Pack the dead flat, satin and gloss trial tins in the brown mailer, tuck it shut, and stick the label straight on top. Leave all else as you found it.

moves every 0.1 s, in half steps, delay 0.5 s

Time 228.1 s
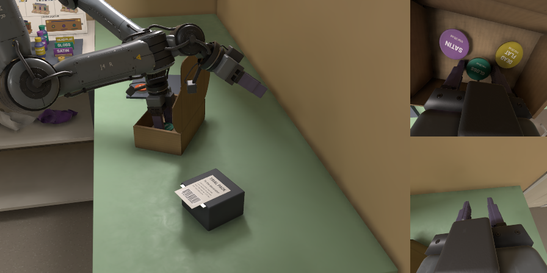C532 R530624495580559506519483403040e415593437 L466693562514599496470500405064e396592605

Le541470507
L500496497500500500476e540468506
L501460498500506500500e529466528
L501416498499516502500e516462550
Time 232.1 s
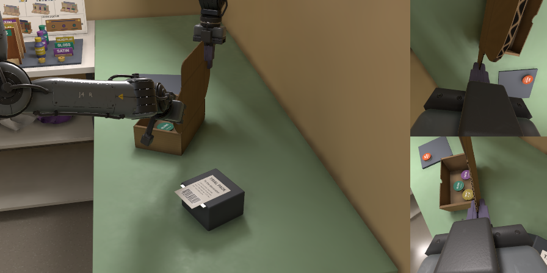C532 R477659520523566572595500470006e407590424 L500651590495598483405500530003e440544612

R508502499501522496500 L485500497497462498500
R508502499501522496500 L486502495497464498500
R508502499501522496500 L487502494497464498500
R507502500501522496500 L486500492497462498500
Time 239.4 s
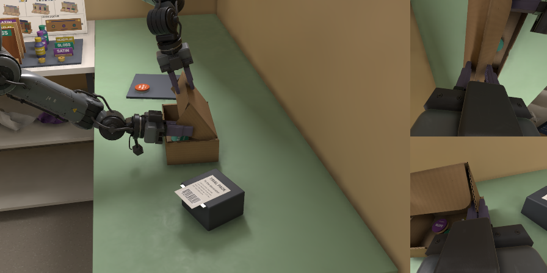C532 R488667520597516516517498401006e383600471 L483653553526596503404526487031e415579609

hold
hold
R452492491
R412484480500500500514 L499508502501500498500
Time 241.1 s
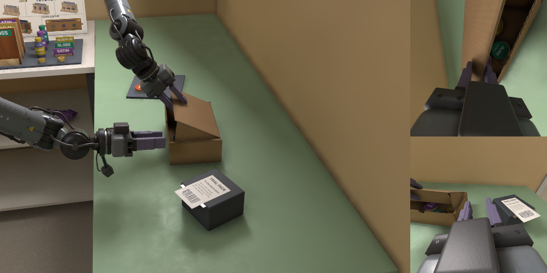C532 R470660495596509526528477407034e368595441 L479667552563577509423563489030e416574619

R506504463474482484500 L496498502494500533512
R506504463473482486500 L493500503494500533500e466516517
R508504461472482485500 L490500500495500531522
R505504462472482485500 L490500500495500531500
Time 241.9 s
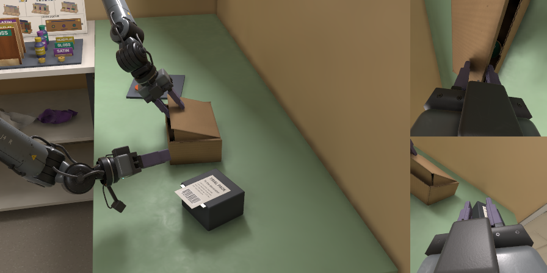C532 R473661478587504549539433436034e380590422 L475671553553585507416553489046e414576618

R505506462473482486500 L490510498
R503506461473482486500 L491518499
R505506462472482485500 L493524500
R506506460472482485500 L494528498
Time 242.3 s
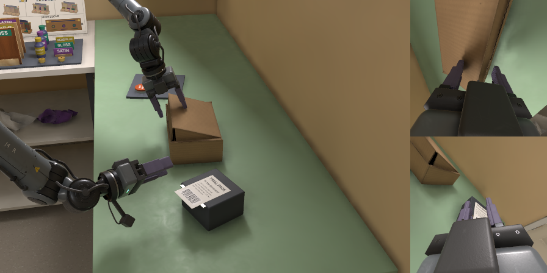C532 R475662469580505560537417458034e387586415 L473671552531595504406531488071e409581615

R506506460473482483500 L496526499
R506506460472482485500 L497520500
R505506465475484487500 L498516499500500503500
R504504476484490491500 L498510499
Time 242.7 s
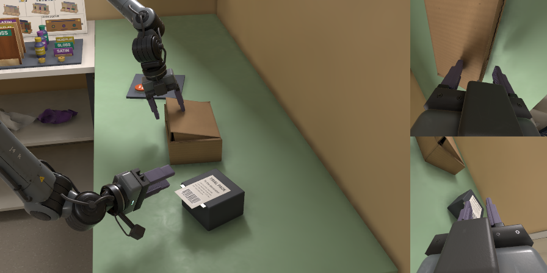C532 R476663460572511569530406483034e393582410 L471673552527596503404527487071e409583612

R500502493 L498496499499500502460
L504462501500500500460
L518428503501500498460
L544426507501500496500
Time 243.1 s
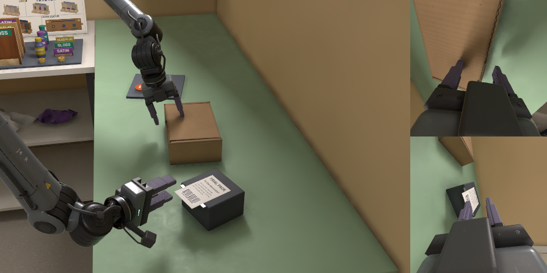C532 R477664451564518575520402507034e400578405 L470678552527596503404527487071e409583611

R500500500 L566440510500500493460
L579446509501500491460
L581448510501500491462
L581448510501500491500e543472491
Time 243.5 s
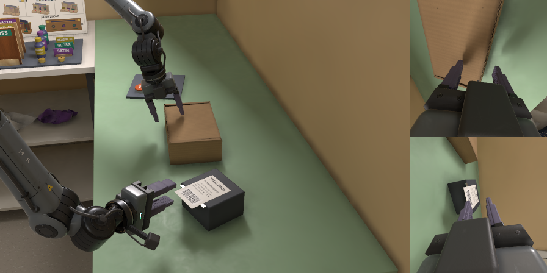C532 R477665449562520576517402512034e402576404 L471673552526596503404526488070e409583611

L575452511503500492500
L547470506
L514492500
L499502502
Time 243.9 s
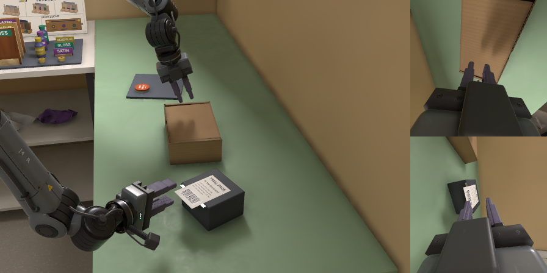C532 R478665449562520576517402512034e402576404 L486659554532595504406532488016e413580612

hold
R503504502 L500500500498500499500
R509530509
R516556519
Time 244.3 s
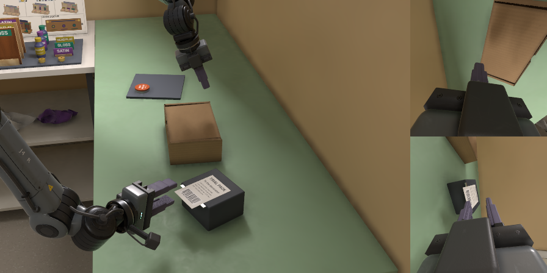C532 R478665449562520576517402512034e402576404 L498651556535593505407536488000e421575609

R522550528
R528530527500500500466
R531514519
R529504521
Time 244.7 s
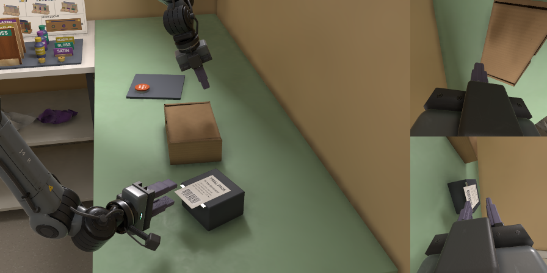C532 R478666449562520576517402512034e402577404 L498651556536593504408536488000e421575610

R518502513
hold
hold
hold
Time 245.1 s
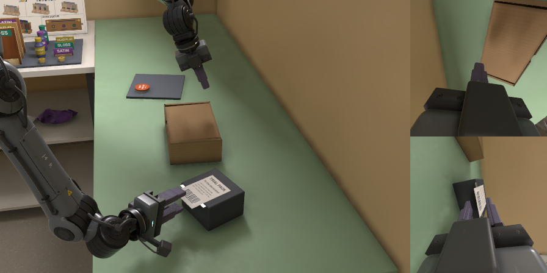C532 R483675455562519576517402512034e406586417 L498651556536593504408536488000e421575610

hold
hold
R501470498
R500438500
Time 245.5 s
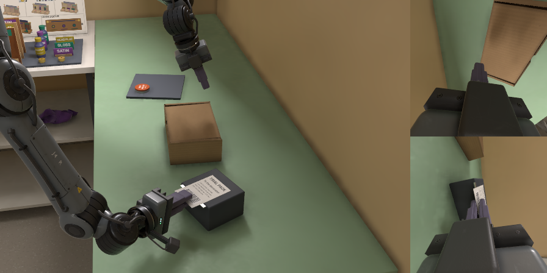C532 R487675457562520576517402512002e409587420 L498651556536593504408536488000e421575610

R498422499
R494426508
R493446541500506500500
R494468574500512500500
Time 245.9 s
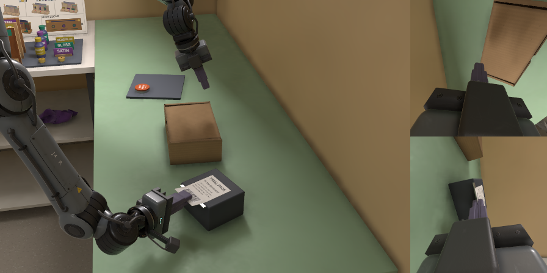C532 R487675457562519576516402512000e409587420 L498651556536593504408536488000e421575610

R491488594502514501500e498512510
R490500598501514498500
R490504601501514498500
R489504600500516500500
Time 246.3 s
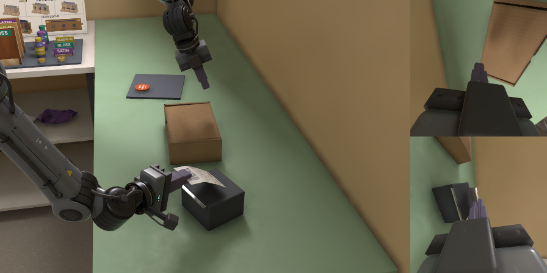C532 R486658459563520575517402512000e407574403 L498651555536593504408536488000e421575610

R489504600500516500500
R490504598500516500500
R492504599500516500500
R490504601500514500500
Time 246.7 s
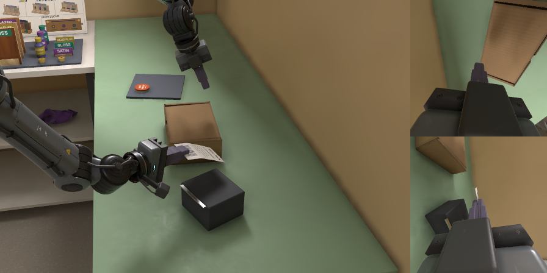C532 R485656480570520568518402510000e405576404 L498651556536593504408536488000e421575610

R489504600500514500500
R489504600500516500500
R489504600500516500500e487534598
R490504598499516502500
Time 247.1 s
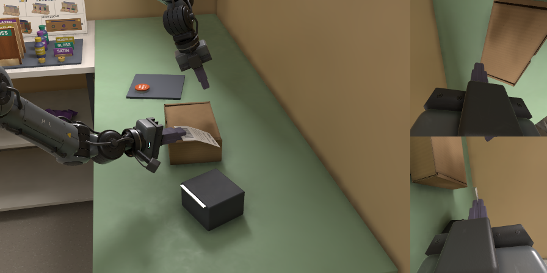C532 R482657502578520559519402507000e402586415 L498651556536593504408536488000e421575610

R490502598499516502500
R489504592500514500500
R491502557500508500500
hold
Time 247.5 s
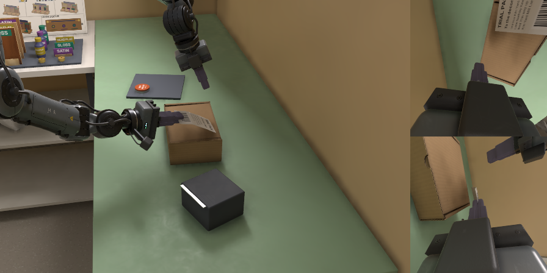C532 R480658524585520550520402505000e398596434 L498651556536593504408536488000e421575610

hold
R501500498
R500500503
hold
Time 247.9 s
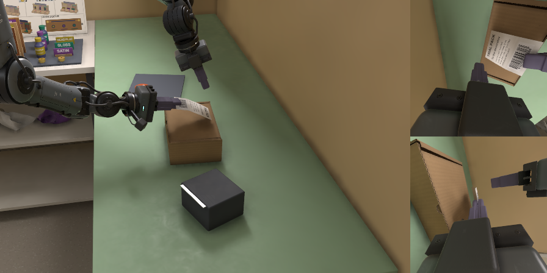C532 R478659545589520540520402503000e395600459 L498651556536593504408536488000e421575610

R497514500 L503512492
R494536501 L507534480500498500500
R494546501 L508550471
R496540499 L509556470500498500500
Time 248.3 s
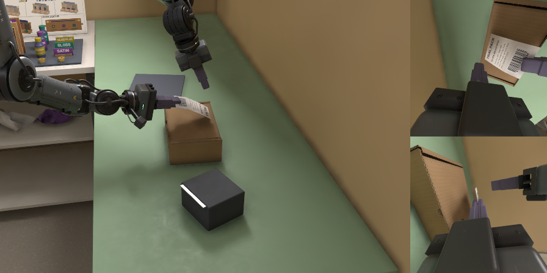C532 R478659545590520540521402503000e395600461 L498651556536593504408536488000e421575610

R496534499 L504562476
R496532499 L496572488
R496524499500500500512 L493568495
R497510500 L496544499
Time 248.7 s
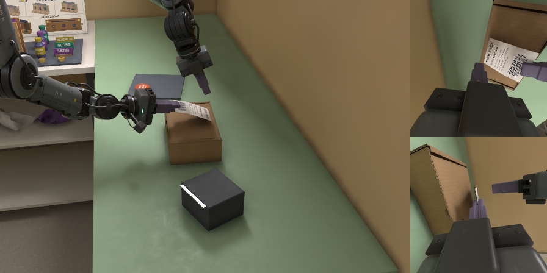C532 R477664546590520540520402503000e395600464 L499656553536593505408536487000e422575607

L498520499
L499508502
hold
hold
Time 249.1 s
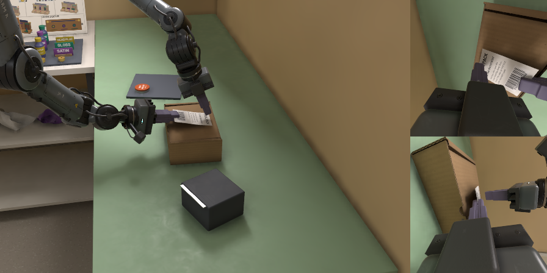C532 R476671546590520540520402503000e395600473 L499671549535593505408536487000e423577598

hold
hold
R478498497 L499506502
R454494492
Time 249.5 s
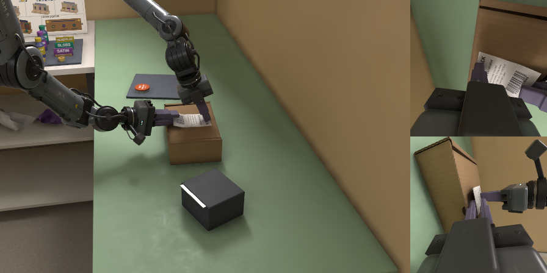C532 R476672546590520540520402503012e395599475 L499675548536593505408536487000e423578595

R432488482 L497506500
R425480472500500500538 L497504500
R432476450 L497498500
R449472430 L493490500
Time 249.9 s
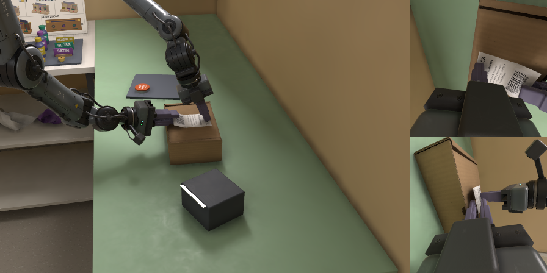C532 R476672546590520540520402503012e395599474 L499675548536593505408536487000e423578595

R459468420 L469486495
R464470426e485484414 L443490491
R475482456e494490452 L449502493
L473510496
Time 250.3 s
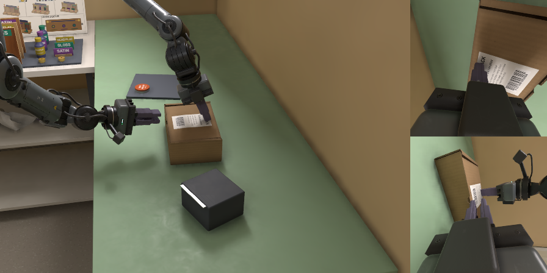C532 R461669541589520540521402503012e387600465 L499675548536593505408536487000e423578595

L493514500
L497514500
L498510499
L500504500
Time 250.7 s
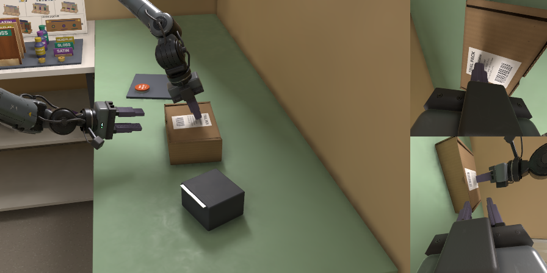C532 R452662525589521540521402504045e381598444 L491673547536593505408536487000e419579601

L500496500
L494488498
L472486495
L449490493
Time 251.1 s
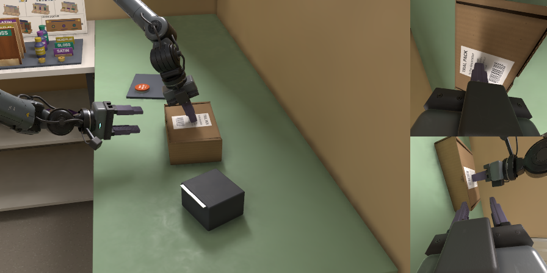C532 R452662524589520540520402503050e381598442 L489675547536593505408536487000e418581601

L455502495
L476510496
L491516496
L498516499
L500510500e508496496
